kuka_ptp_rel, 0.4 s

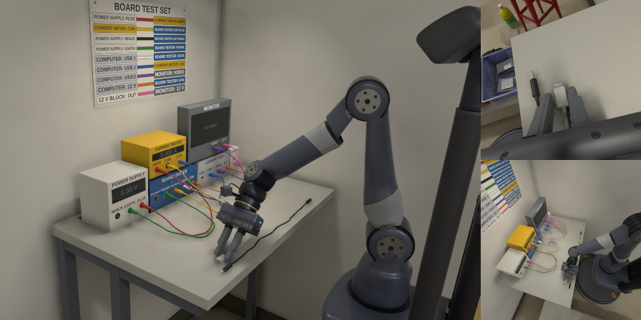R joints -17 22 107 55 50 -107, 402 251 16, 3 66 -75, 100 -5 0, 22. Torso joints 275. Base. Camera -85 1008 569, 49 -81 -32, -85 -53 6

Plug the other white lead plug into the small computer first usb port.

PTP_REL {A1 0.02, A2 0.08, A3 0.03, A4 0.09, A5 0.02, A6 -0.17}
GRIP(0.6)
